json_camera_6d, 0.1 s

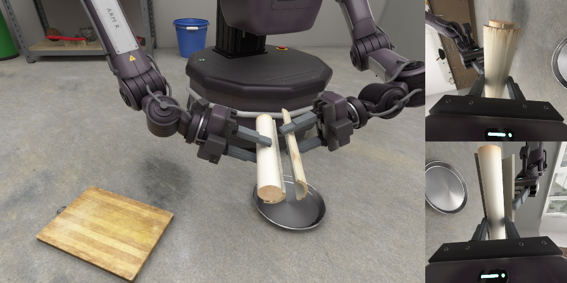R 99 18 501, 94 32 7, 30 -75 -58, 37. L 161 -2 510, -92 40 1, 35 79 50, 48. Camera 524, 2 -82 -58
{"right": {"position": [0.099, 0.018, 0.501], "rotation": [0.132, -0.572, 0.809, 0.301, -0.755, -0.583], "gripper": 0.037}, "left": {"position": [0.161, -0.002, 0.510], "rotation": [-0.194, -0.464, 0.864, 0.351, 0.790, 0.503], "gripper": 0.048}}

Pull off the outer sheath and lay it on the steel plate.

{"right": {"position": [0.099, 0.017, 0.500], "rotation": [0.132, -0.572, 0.809, 0.297, -0.756, -0.583], "gripper": 0.028}, "left": {"position": [0.165, -0.003, 0.509], "rotation": [-0.194, -0.463, 0.865, 0.350, 0.791, 0.502], "gripper": 0.043}}
